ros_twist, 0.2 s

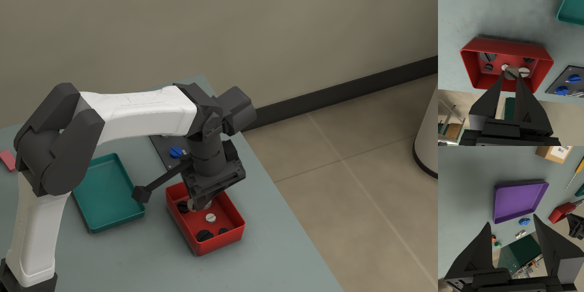R 231 -64 91, 26 53 -81, -35 83 44, 75. L 404 378 66, 23 1 -97, 3 100 2, 24. Camera 38 -350 1120, 33 59 -74, 90 -42 6

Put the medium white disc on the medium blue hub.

right_twist: {linear: {x: 0.000, y: 0.000, z: 0.000}, angular: {x: 0.00, y: 0.00, z: 0.00}}
right_gripper: {position: 0.075}
left_twist: {linear: {x: 0.017, y: 0.071, z: 0.095}, angular: {x: 0.02, y: -0.39, z: -0.35}}
left_gripper: {position: 0.020}
